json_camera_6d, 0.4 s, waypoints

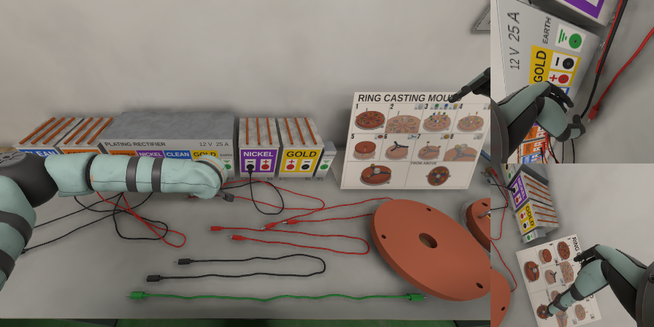R 409 -90 319, 27 59 76, -36 -67 65, 61, tips 13 -11 103, 13 89 104, 5 37 63. L -161 75 568, -47 64 61, 8 71 -69, 9, tips 15 -24 91, 15 -55 92, 5 -36 62. Base. Head 0 34. Camera 508, 0 -70 -72
{"right": {"position": [0.409, -0.090, 0.319], "rotation": [-0.890, 0.454, -0.033, -0.363, -0.666, 0.651], "gripper": 0.061, "thumb": [0.013, -0.011, 0.103], "index": [0.013, 0.089, 0.104], "middle": [0.005, 0.037, 0.063]}, "left": {"position": [-0.161, 0.075, 0.568], "rotation": [0.880, 0.273, 0.388, 0.085, 0.714, -0.695], "gripper": 0.009, "thumb": [0.015, -0.024, 0.091], "index": [0.015, -0.055, 0.092], "middle": [0.005, -0.036, 0.062]}, "base": [0.000, 0.000, 0.000], "head": [0.000, 0.600]}

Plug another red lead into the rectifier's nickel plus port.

{"right": {"position": [0.409, -0.090, 0.319], "rotation": [-0.891, 0.454, -0.033, -0.363, -0.667, 0.651], "gripper": 0.060, "thumb": [0.013, -0.010, 0.103], "index": [0.013, 0.089, 0.104], "middle": [0.005, 0.036, 0.063]}, "left": {"position": [-0.164, 0.081, 0.574], "rotation": [0.880, 0.272, 0.390, 0.087, 0.714, -0.695], "gripper": 0.012, "thumb": [0.014, -0.021, 0.091], "index": [0.014, -0.058, 0.092], "middle": [0.005, -0.037, 0.061]}, "base": [0.000, 0.000, 0.000], "head": [0.001, 0.600]}
